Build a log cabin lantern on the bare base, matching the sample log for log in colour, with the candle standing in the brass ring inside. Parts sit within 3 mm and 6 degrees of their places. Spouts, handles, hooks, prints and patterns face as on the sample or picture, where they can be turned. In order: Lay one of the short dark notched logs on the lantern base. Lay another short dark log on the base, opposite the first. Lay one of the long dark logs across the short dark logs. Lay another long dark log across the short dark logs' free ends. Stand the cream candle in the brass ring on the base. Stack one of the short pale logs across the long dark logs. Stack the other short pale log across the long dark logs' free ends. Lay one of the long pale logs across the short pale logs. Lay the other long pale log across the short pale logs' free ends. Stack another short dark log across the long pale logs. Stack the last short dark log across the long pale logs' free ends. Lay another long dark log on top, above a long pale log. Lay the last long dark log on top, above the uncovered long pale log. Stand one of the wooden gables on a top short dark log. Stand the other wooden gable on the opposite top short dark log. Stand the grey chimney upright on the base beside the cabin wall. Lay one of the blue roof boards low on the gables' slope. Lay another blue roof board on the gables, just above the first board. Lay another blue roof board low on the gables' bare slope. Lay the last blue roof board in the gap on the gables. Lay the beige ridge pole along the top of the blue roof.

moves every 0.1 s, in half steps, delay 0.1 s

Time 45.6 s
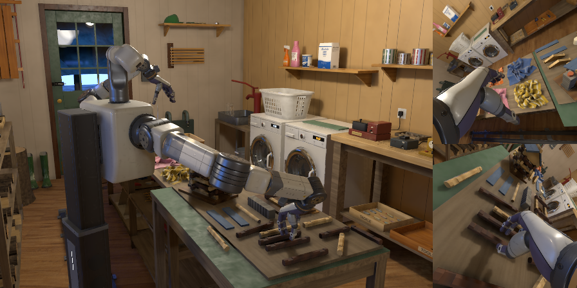C513 R563653567500600501459499591029t515525624i524568625m506569625r490540566l478539560e510578509 L432558751500600500424500436096t515512623i521394624m504394625r487393622l472396602e344555732

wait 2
R501518496498500501500
R502534494
R501540496
R501530498
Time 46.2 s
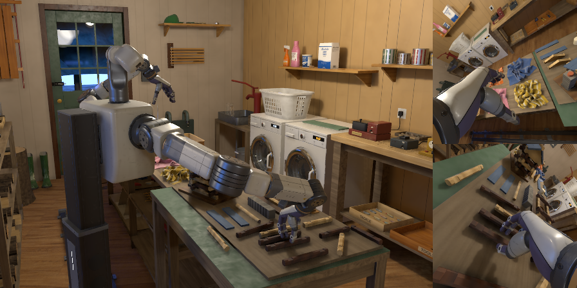C513 R563656567500600500459500591029t515525624i524568625m506569625r490540566l478539560e510581510 L432558751500600500424500436096t515512623i521394624m504394625r487393622l472396602e344555732

R500518500
hold
hold
hold
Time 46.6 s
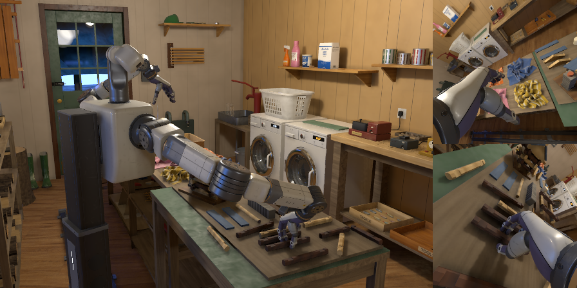C513 R563660566500600500459500591029t515525624i524568625m506569625r490540566l478539560e510584511 L432558751500600500424500436096t515512623i521394624m504394625r487393622l472396602e344555732

Rt500504500i500495500m500495500
hold
Rt500504500i500495500m500495500
Rt500504500i500495500m500494500
Ri500495500m500495500
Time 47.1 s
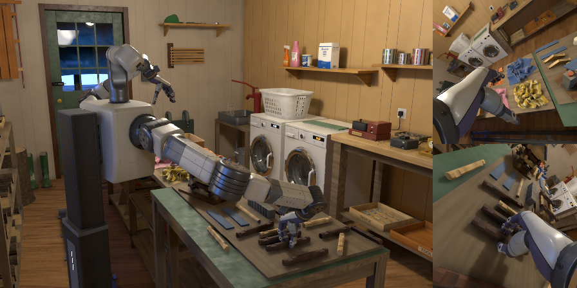C513 R563660566500600500459500591021t515528624i524564625m506565626r490540566l478539560e510584511 L432558751500600500424500436096t515512623i521394624m504394625r487393622l472396602e344555732

Rt500503500i500495500m500494500
Rt500499500m500499500
Rt500505499i499498499m500497499r500500499
Rt501512497i499496498m500496497r500500497l501500497
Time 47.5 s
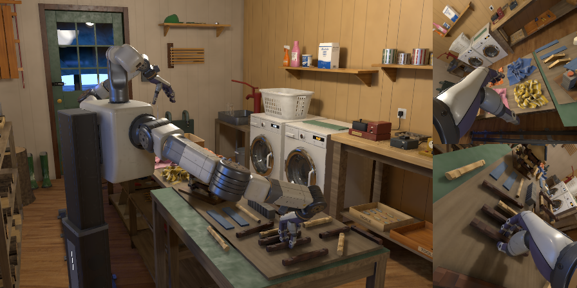C513 R563660566500600500459500591016t515529625i524560626m506560626r490540566l478539560e510584511 L432558751500600500424500436096t515512623i521394624m504394625r487393622l472396602e344555732

Rt501516495i499495497m500494496
R500496500i499494498m500494497r500500497
R499482502i499493498m499493497r500500497l501501497
R502464509500504500500t501513496
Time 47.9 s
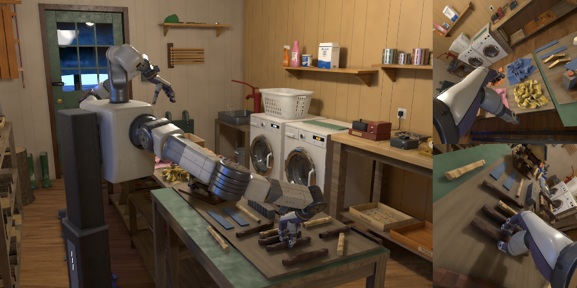C513 R563660566500600500459500591013t516532624i524560625m506560625r490540563l479539557e510584511 L432558751500600500424500436096t515512623i521394624m504394625r487393622l472396602e344555732

R507454529500514500500m499492497r500500497
R514454554500526500500r500500497l500500498
R519464574500534500500
R521476583500538500500r500501497l500500498
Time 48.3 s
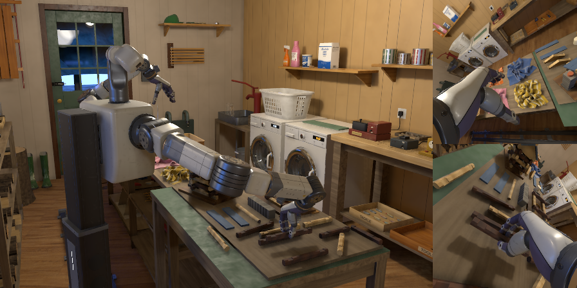C513 R565652572500600499468500595013t516532624i524560625m506560625r490540560l479540554e510580510 L432558751500600500424500436096t515512623i521394624m504394625r487393622l472396602e344555732

R520486584500538500500
R521490583501540498500
R520490584501540498500r499501499l500501499e515522527
R520488584502540501500
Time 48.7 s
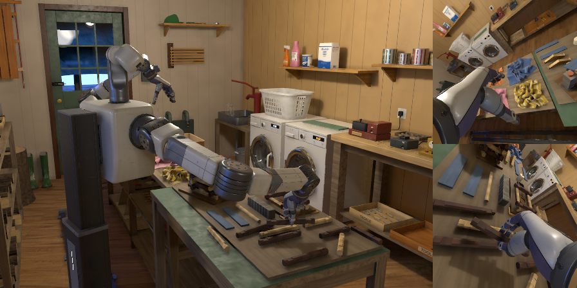C513 R569648589500600499495501600013t516532624i524560625m506560625r490541557l479540552e513586514 L432558751500600500424500436096t515512623i521394624m504394625r487393622l472396602e344555732

R522488585502540501500
R521492583500540500500r500502499l500501499
R521490583501540498500
R521490583501540498500
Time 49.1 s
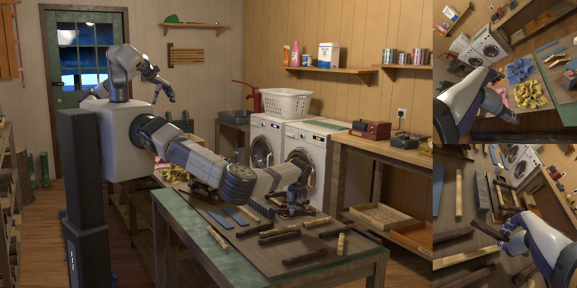C513 R573646607499600500523501597013t516532624i524560625m506560625r490542556l478541551e517591522 L432558751500600500424500436096t515512623i521394624m504394625r487393622l472396602e344555732

R520490584501540498500
R520490584500540500500
R521490583500540500500
R523488583500540500500
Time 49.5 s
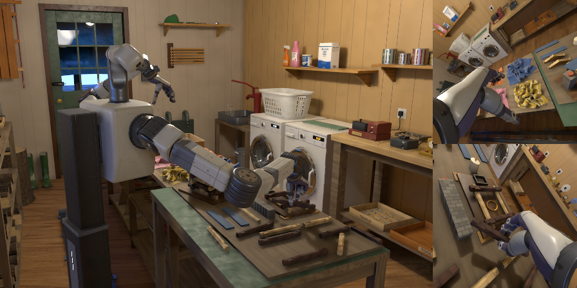C513 R577644624500600500549500587013t516532624i524560625m506560625r490543556l478542551e521598535 L432558751500600500424500436096t515512623i521394624m504394625r487393622l472396602e344555732

R521490583501540498500
R520490584501540498500
R520492584501540498500
R520492584500540500500
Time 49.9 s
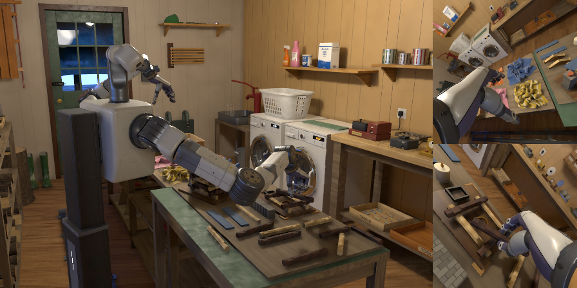C513 R582642641500600500572500570013t516532624i524560625m506560625r490543556l478542551e525603552 L432558751500600500424500436096t515512623i521394624m504394625r487393622l472396602e344555732

R520498578500538500500
R518504571501534498500
R511516549501524498500
R505524526500512500500
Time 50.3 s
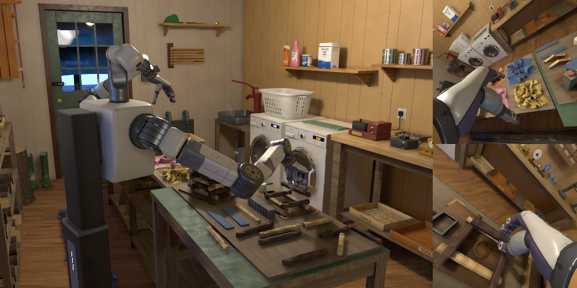C513 R586642657500600500588500548013t516532624i524560625m506560625r490543556l478542551e526605572 L432558751500600500424500436096t515512623i521394624m504394625r487393622l472396602e344555732

R504520509
R501508502501502498500
R500502500
hold
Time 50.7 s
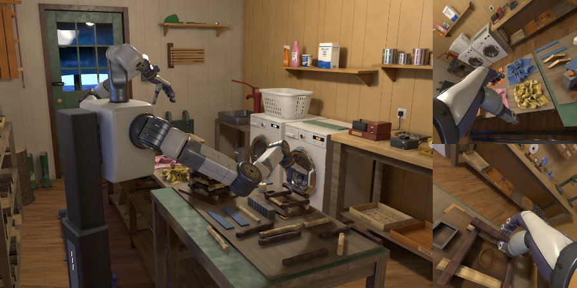C513 R587645661500600501590500543013t516532624i524560625m506560625r490543556l478542551e525606578 L432558751500600500424500436096t515512623i521394624m504394625r487393622l472396602e344555732

hold
hold
hold
R502506501
R502512501500498500500
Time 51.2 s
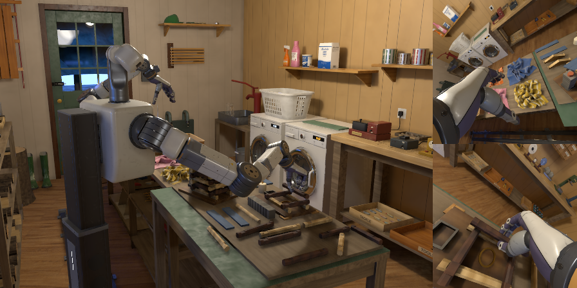C513 R587645661500600500591499543013t516532624i524560625m506560625r490543556l478542551e525606577 L432558751500600500424500436096t515512623i521394624m504394625r487393622l472396602e344555732

R501514502
R501512502502498501500
R499508502502498501500
R500506500t500513496i498492497m500493497
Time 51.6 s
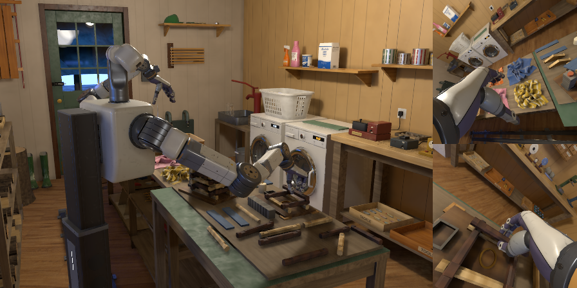C513 R587648662500600501590499543013t516532624i524560625m506560625r490543556l478542551e524607578 L432558751500600500424500436096t515512623i521394624m504394625r487393622l472396602e344555732

R500508500
R500512500
hold
R500504500
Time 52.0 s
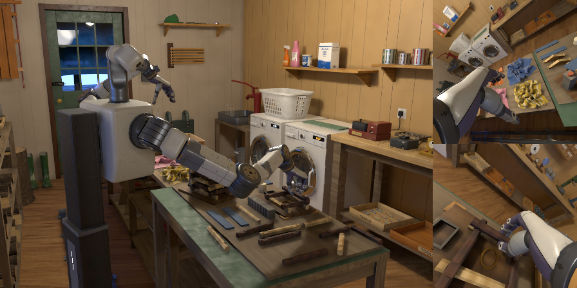C513 R587649662500600501590499544013t515531624i523559625m506560625r490543556l478542551e524607578 L432558751500600500424500436096t515512623i521394624m504394625r487393622l472396602e344555732

hold
hold
hold
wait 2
Rt500507498i500496499m500497499
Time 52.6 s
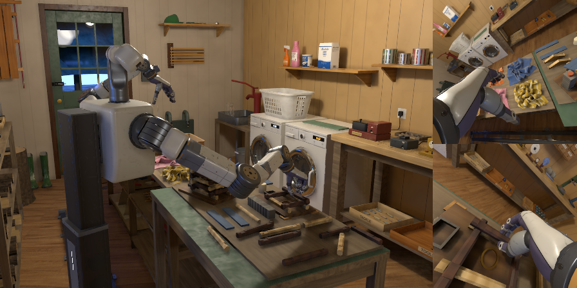C513 R587650662500600501590499544014t515531624i524560625m506560625r490543556l478542551e524608578 L432558751500600500424500436096t515512623i521394624m504394625r487393622l472396602e344555732

Rt501500500i500499500m500499500
Rt500498500i500502500m500502500
Rt500496500i500504500m500504500
Rt500494500i500508500m500509500r500499502l500499501
Rr500497503l501497503
Rt500498500i500505500m500505500r500498506l500499504
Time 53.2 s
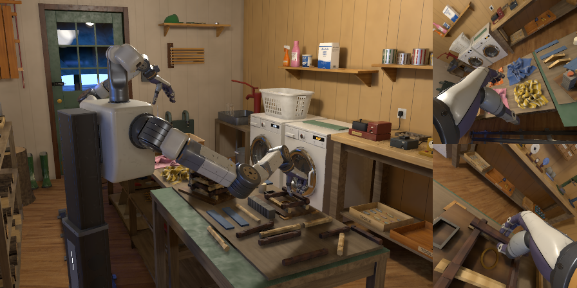C513 R587650662500600501590499544025t515526624i524566625m506566625r490542557l478541551e524608578 L432558751500600500424500436096t515512623i521394624m504394625r487393622l472396602e344555732

Rr500499504l500499503
Rr500500503l501500506
Rr500500502
R500490500r500500502
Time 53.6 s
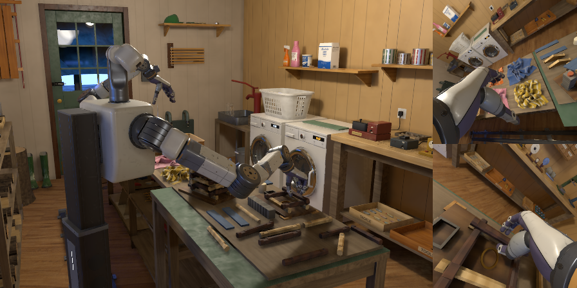C513 R587650662500600501590499544029t515525624i524569625m506569625r490540562l479539557e524608578 L432558751500600500424500436096t515512623i521394624m504394625r487393622l472396602e344555732

R499474498500498500500r500500502
R494462484500490500500r500500502e514484473
R486462461500478500500r500500502
R480472438500468500500r500500502
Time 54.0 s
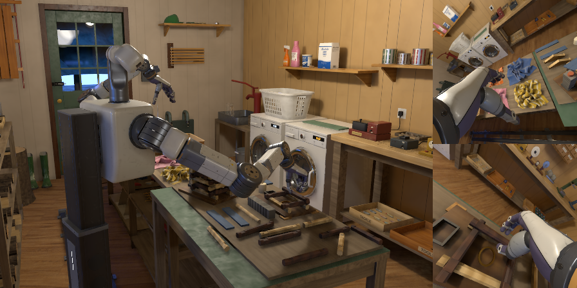C513 R586645660500600501588499548029t515525624i524569625m506569625r490540564l479540559e525606576 L432559751500600500424500436096t515512623i521394624m504394625r487393622l472396602e344555732

R476486429499464502500
R477498427499462502500
R474504429500460500500
R475506427500460500500
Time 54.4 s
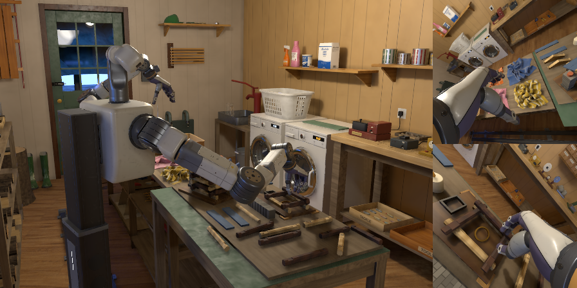C513 R581642645500600501572500569029t515525624i524569625m506569625r490540566l479540559e526604558 L432558751500600500424500436096t515512623i521394624m504394625r487393622l472396602e344555732

R475506427500460500500
R475506427499460502500
R475508427499460502500
R475508427500460500500
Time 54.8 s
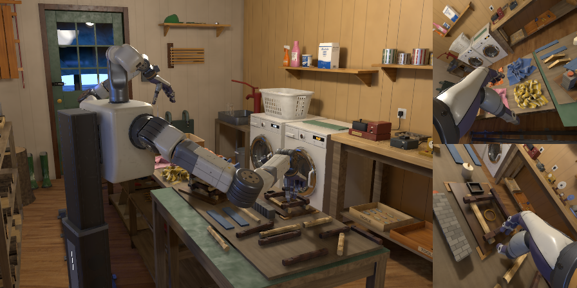C513 R576643630500600500550500587029t515525624i524569625m506569625r490540566l479540559e523600540 L432558751500600500424500436096t515512623i521394624m504394625r487393622l472396602e344555732

R476508429500460500500
R475508427499460502500
R475506427499460502500
R475508427500460500500
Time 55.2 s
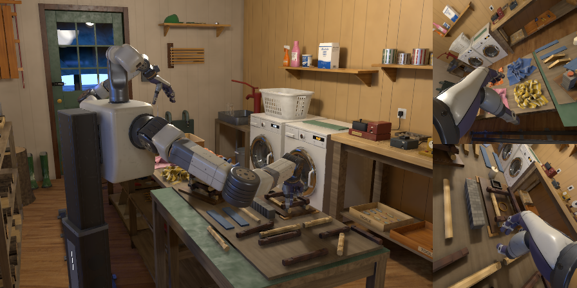C513 R571645615500600500523500597029t515525624i524569625m506569625r490540566l479540559e519595527 L432558751500600500424500436096t515512623i521394624m504394625r487393622l472396602e344555732

R474506429500460500500
R475506427500460500500
R475508427499460502500
R477508427499460502500
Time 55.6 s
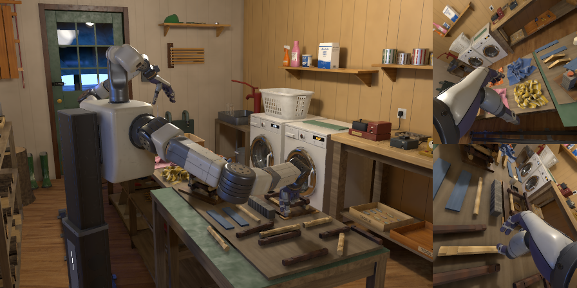C513 R565646600500600501495499600029t515525624i524569625m506569625r490540566l479540559e515589518 L432558751500600500424500436096t515512623i521394624m504394625r487393622l472396602e344555732

R476508429500460500500
R476512431500462500500
R477514433500464500500
R480520445498470499500
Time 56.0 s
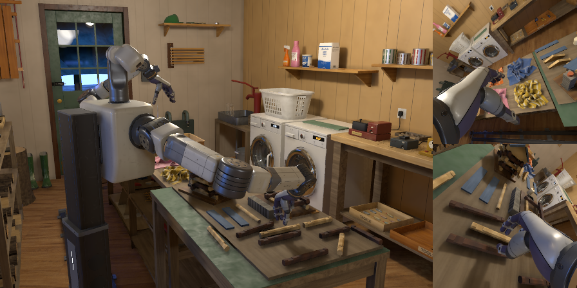C513 R560648585500600501468499595029t515525624i524569625m506569625r490540566l479540559e512583513 L432558751500600500424500436096t515512623i521394624m504394625r487393622l472396602e344555732

R487526463498480499500
R493524481499490502500
R498514493499496502500
hold
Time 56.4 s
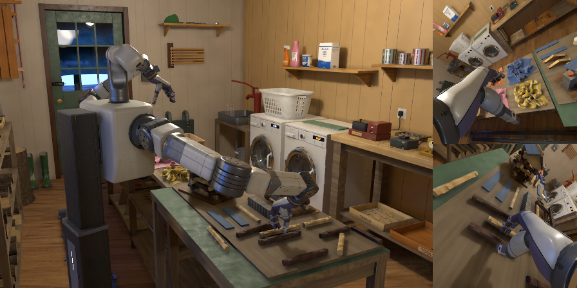C513 R558653578499600500456499590029t515525624i524569625m506569625r490540566l479540559e511581511 L432558751500600500424500436096t515512623i521394624m504394625r487393622l472396602e344555732

hold
hold
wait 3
R501518496501500498500
R500534492e503510505
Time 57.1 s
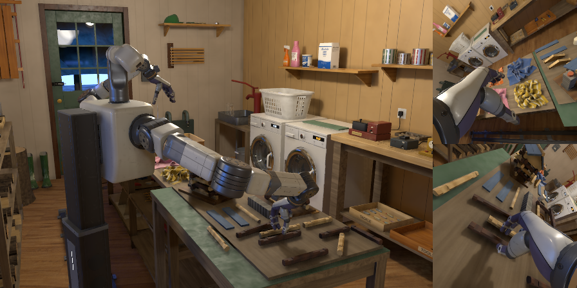C513 R558653578499600500456500590029t515525624i524569625m506569625r490540566l479540559e511582511 L432558751500600500424500436096t515512623i521394624m504394625r487393622l472396602e344555732

R500540494e502516507
R502530499e502514507
R500518500
R500506500
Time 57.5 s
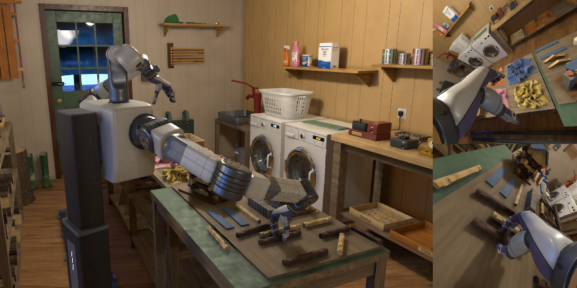C513 R558660577500600500456500590029t515525624i524569625m506569625r490540566l479540559e511585512 L432558751500600500424500436096t515512623i521394624m504394625r487393622l472396602e344555732

hold
hold
Rt500504500i500495500m500495500
hold
Ri500495500m500495500
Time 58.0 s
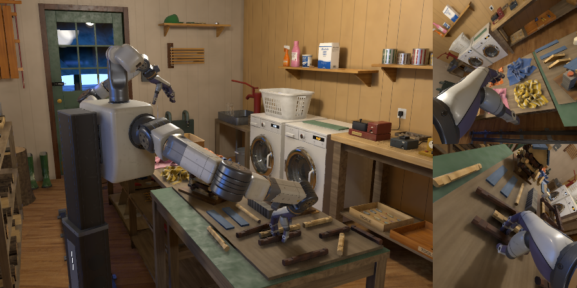C513 R558660577500600500456500590028t515526624i524568625m506568625r490540566l479540559e511585512 L432558751500600500424500436096t515512623i521394624m504394625r487393622l472396602e344555732

Rt500503500i500495500m500495500
Rt500503500i500495500m500495500
Rt500503500i500495500m500495500
Rt500499501i500495500m500494500
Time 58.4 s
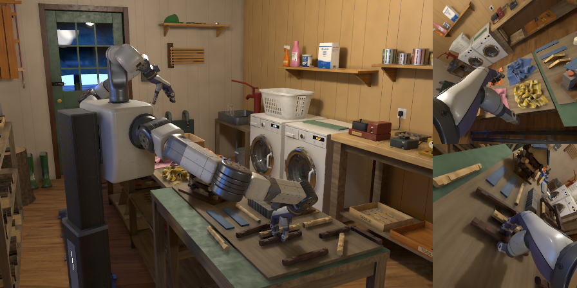C513 R558660577500600500456500590017t515530624i524561626m506562626r490540566l479540559e511585512 L432558751500600500424500436096t515512623i521394624m504394625r487393622l472396602e344555732

Rt500503499i500498499m500498499
Rt501510497i499497498m500497497r500500498l500500498
Rt501517495i499496498m500496497r500500497
R500490500i499495498l500500497
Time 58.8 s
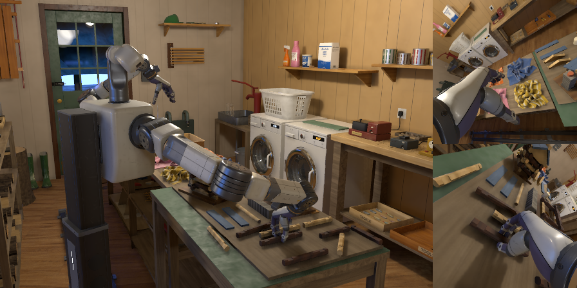C513 R558660577500600500456500590015t515530624i524559625m506559625r490540566l479540559e511585512 L432558751500600500424500436096t515512623i521394624m504394625r487393622l472396602e344555732

R501472502t501513496i499493498m500494498r500500497
R502458515500508500500m499493497r500500497l501500498
R502454536500522500500l501501498
R506460554500532500500r500500497l501501498
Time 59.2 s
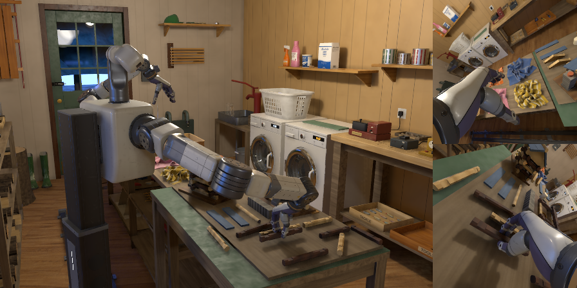C513 R558656578500600500458500591013t515532624i524560625m507560625r490540562l479540556e511582511 L432558751500600500424500436096t515512623i521394624m504394625r487393622l472396602e344555732

R508470562502538501500
R507480564502540501500r500501497l500500498
R507486564500540500500
R507488564501540498500r500501498l500500498
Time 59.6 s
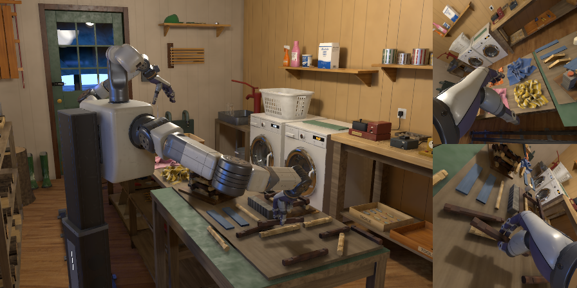C513 R560649590500600500482500598013t515531624i524560625m506560625r490540559l479541554e512581512 L432558751500600500424500436096t515512623i521394624m504394625r487393622l472396602e344555732

R507490566501540498500
R507490566500540500500
R507490566502540501500r499501499l500501499
R507490564502540501500
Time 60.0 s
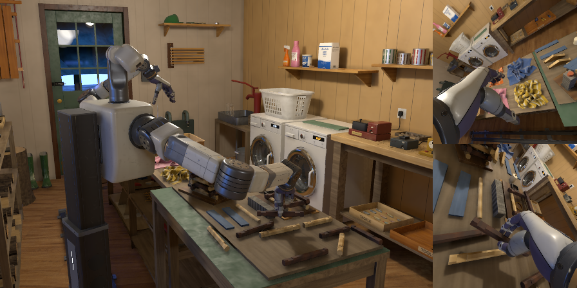C513 R561647604500600500510500599013t515531624i524560625m506560625r490541557l479541552e514585515 L432558751500600500424500436096t515512623i521394624m504394625r487393622l472396602e344555732

R507490564500540500500
R507490564500540500500
R507490564500542500500
R507490564500542500500
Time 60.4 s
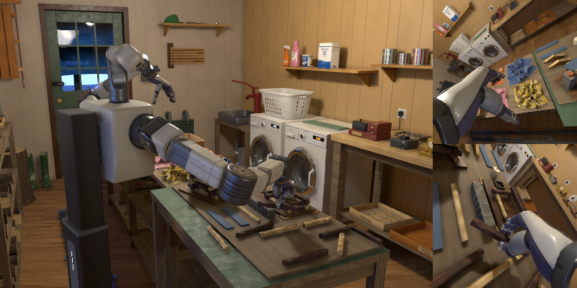C513 R562645617500600500538500593013t515531624i524560625m506560625r490542556l478542551e517592522 L432558751500600500424500436096t515512623i521394624m504394625r487393622l472396602e344555732

R509490567500540500500
R509490567500540500500
R507490564500540500500
R507492564501542498500
